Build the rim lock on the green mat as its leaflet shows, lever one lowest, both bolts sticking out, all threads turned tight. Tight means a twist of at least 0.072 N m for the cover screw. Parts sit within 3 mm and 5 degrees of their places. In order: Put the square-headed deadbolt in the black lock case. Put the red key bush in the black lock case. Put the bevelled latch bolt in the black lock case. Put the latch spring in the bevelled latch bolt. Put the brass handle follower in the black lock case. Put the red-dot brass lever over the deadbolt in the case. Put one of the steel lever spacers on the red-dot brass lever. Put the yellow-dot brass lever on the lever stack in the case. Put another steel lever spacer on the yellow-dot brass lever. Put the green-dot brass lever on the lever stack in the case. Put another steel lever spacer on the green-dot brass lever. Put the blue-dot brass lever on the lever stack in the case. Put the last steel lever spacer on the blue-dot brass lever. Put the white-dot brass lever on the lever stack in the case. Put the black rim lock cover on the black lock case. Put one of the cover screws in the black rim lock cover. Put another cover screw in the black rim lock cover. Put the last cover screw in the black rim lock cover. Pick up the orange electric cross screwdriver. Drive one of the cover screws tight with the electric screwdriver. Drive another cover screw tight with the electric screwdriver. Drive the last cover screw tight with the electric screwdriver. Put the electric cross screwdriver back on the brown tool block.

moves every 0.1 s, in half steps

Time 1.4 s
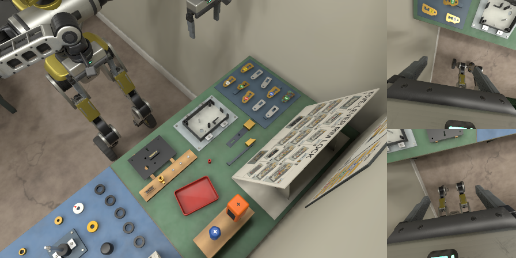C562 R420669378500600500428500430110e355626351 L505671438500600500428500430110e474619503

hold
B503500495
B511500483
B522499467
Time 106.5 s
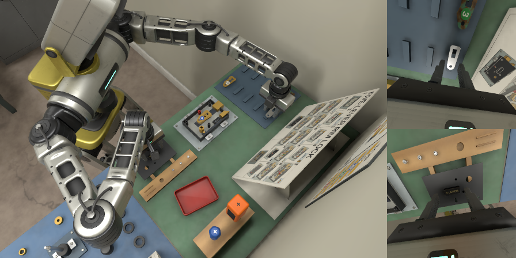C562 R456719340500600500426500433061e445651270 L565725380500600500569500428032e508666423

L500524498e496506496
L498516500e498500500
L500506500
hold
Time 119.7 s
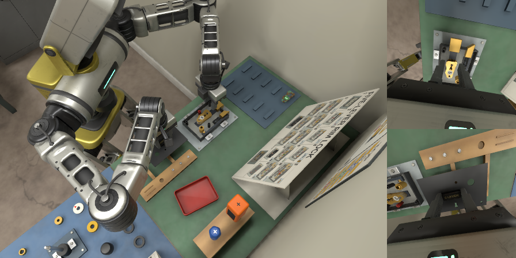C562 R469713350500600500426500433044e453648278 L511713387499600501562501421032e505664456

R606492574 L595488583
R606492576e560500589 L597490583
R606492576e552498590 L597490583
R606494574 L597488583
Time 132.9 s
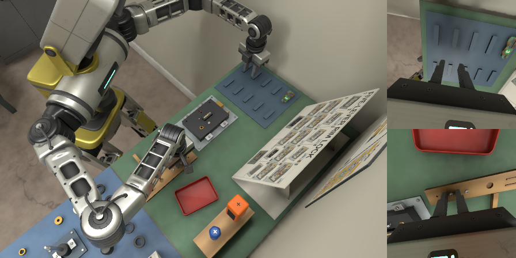C562 R480727332500600500425500433020e446655270 L549712421499600501562502421032e499662471

R500500500
hold
hold
R500500500500500500486
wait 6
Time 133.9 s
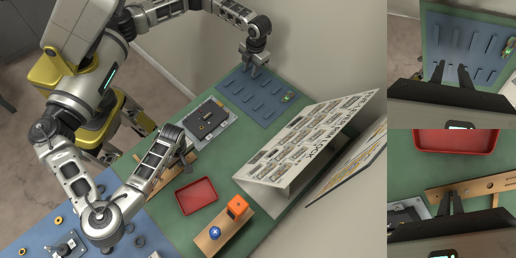C562 R480727332500600500425500433008e446655270 L549712421499600501562502421032e499662471

hold
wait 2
R500482500
R502462504
R510442519
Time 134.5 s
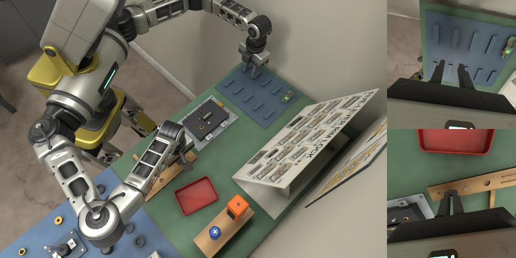C562 R480721332500600500425500433008e446654270 L549712421499600502562502421032e499662471

R520434540
R534454570e556470557
R546480596e575480583
R552492611
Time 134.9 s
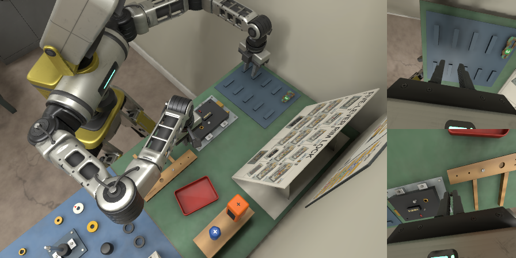C562 R488713349500600500426500433008e457648282 L549712421499600502562502421032e499662471

R554494613
R552496611
R552496609
R554496609
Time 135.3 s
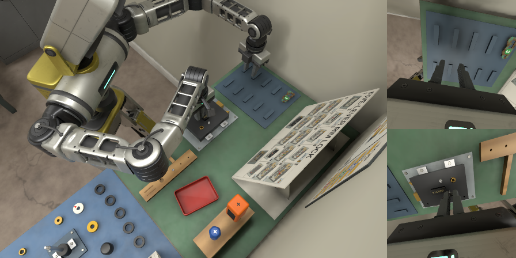C562 R499711373500600499425499433008e469648305 L549712421499600502562502421032e499662471

R552498609
R546508594
R536522573
R522530541
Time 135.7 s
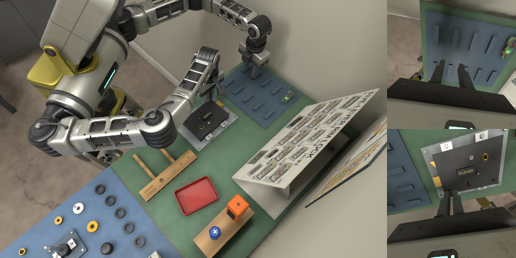C562 R507714392499600500426499433008e474652327 L549712421499600502562502421032e499662471

R509532513
R502520498
R500508498
hold
hold
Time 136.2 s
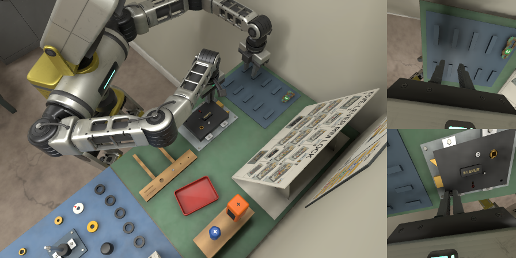C562 R508718393500600500426500433008e474654329 L549712421499600501562502421032e499662471

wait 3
R502500500
R502502500
R500506500
R500508500
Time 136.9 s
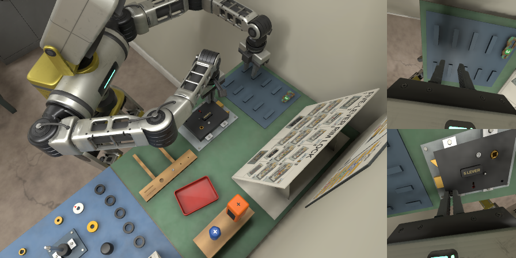C562 R508718393500600500425500433008e474655330 L549712421499600501562502421032e499662471

R500508500
R500508500
R500510500
R500510500
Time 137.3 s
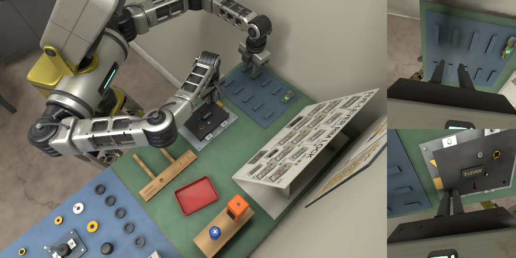C562 R508720393500600500425500433008e474656330 L549712421499600501562502421032e499662471

hold
R500504500
hold
hold
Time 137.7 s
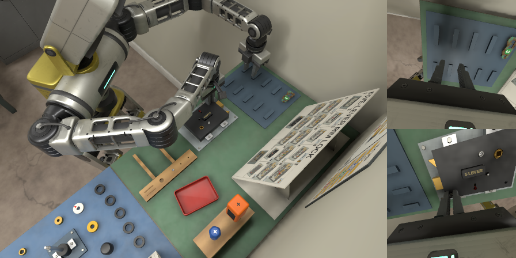C562 R508721393500600500425500433008e474656330 L549712421499600501562502421032e499662471

R502500500500500500506
hold
R500500500
hold
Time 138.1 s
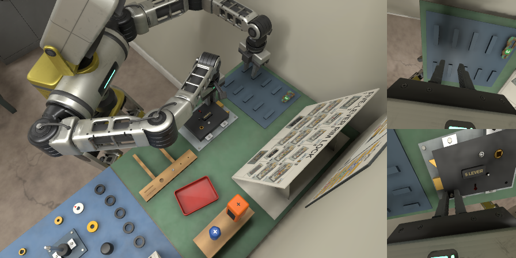C562 R508721393500600500425500433014e474656330 L549712421499600501562502421032e499662471

R500496500
R500482500
R497470494
R480470464
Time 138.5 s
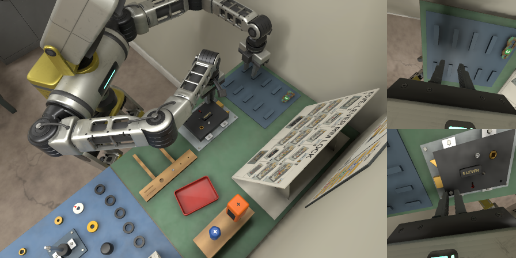C562 R507717391500600500426500433014e474654329 L549712421499600501562502421032e499662471

R464476429500500500503
R452488408
R445498399
R441502395e464484391
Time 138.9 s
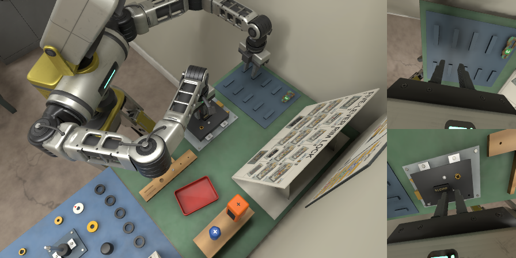C562 R497714371501600500426501433017e471650308 L549712421499600501562502421032e499662471

R442504393
R444504393
R444504393500500502503
R441502395
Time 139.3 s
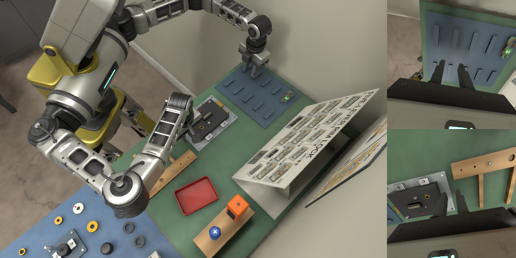C562 R485715348501600501426501433020e459649285 L549712421499600501562502421032e499662471

R441504395
R445508399
R450514408e415502436
R467524438e442504461
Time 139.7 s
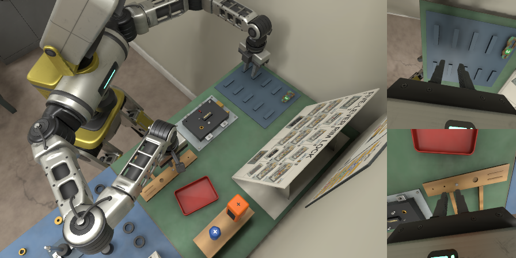C562 R474717328501600501426501433020e441650267 L549712421499600501562502421032e499662471

R485528470e476512485
R495520491e496510498
Re502508500
R500500500
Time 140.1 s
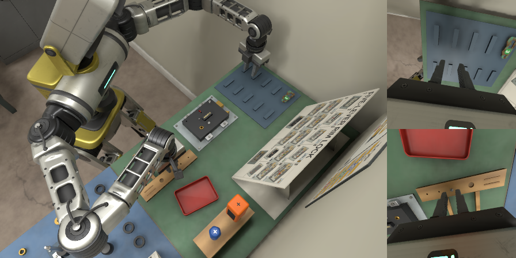C562 R473720326500600500426500433020e438652264 L549711421499600501562502421032e499662471

hold
hold
hold
hold
R500512500
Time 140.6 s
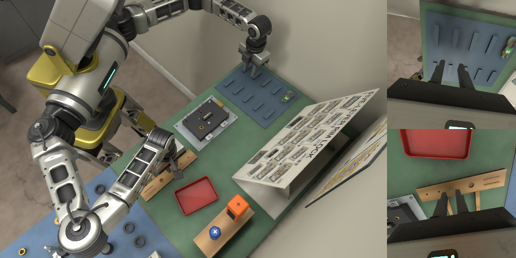C562 R473720326500600500426500433020e437652264 L549712421499600502562502421032e499662471

R500524500
R500530500
R498526500
R498516500
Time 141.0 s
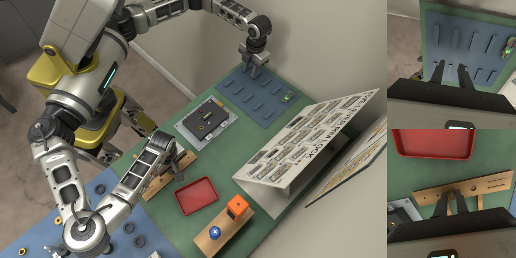C562 R473726326500600500426500433020e438655265 L549712421499600501562502421032e499662471

hold
hold
hold
hold
R500500500500500500486
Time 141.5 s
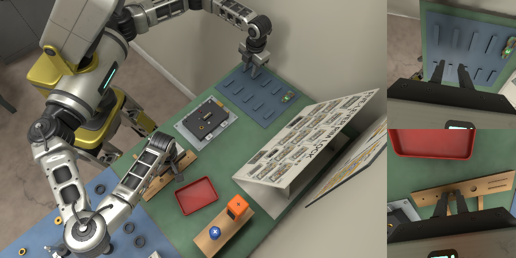C562 R473727326500600500426500433018e438655265 L549712421499600501562502421032e499662471

hold
hold
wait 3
R500484500
R502466502
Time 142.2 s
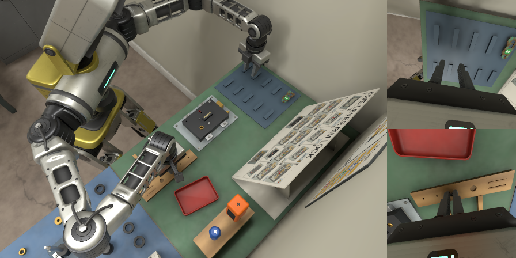C562 R473725326500600500426500433008e438655264 L549712421499600502562502421032e499662471

R505444513
R509432531
R517450564e554464542
R527476596
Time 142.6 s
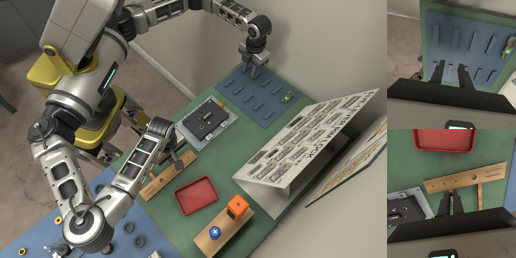C562 R475713333500600500426501433008e443648269 L548712421499600502562502421032e499662471

R532490610
R530492612
R530494610
R528496608
